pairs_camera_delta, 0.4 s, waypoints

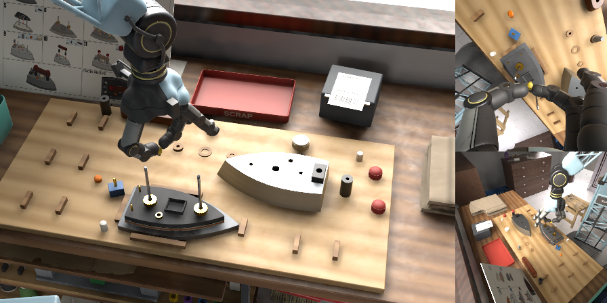R -126 -7 1300, 2 70 72, 74 -50 46, 4, tips 0 -17 158, 30 94 176, 0 11 160, -30 106 172. Base. Camera 1088, -2 -71 -71

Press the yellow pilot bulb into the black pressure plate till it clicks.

position x=-6 y=+48 z=-28 rotation rx=-1.0 ry=-10.5 rz=-10.8 grip=-4 thumb thumb_x=+0 thumb_y=+5 thumb_z=-2 index index_x=+0 index_y=+0 index_z=+0 middle middle_x=+0 middle_y=-8 middle_z=-4 ring ring_x=+0 ring_y=+3 ring_z=-2 | base forward=+0 left=+0 turn_left=+0.0
